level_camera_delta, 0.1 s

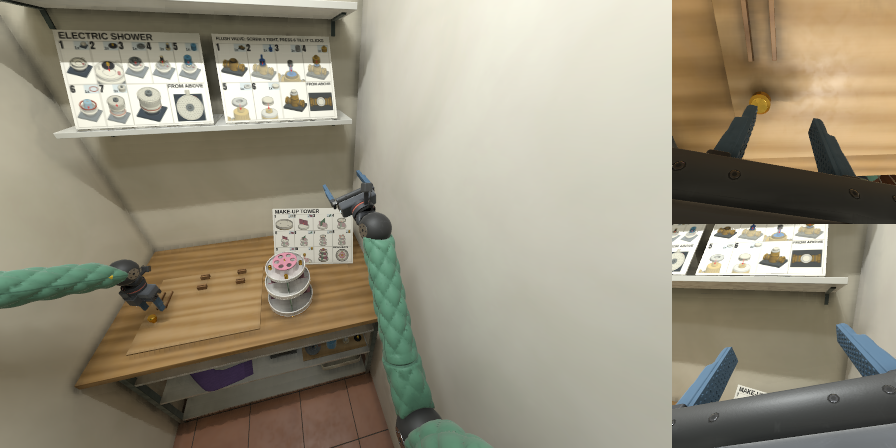R 24 319 667, -41 -24 88, 90 -26 34, 110. L -721 796 522, 1 100 2, 100 0 -4, 58. Base. Camera 1714, 0 59 81, 100 0 0

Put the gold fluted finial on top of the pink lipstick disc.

R500500500500500500500 L470513494498500501500 B500500500
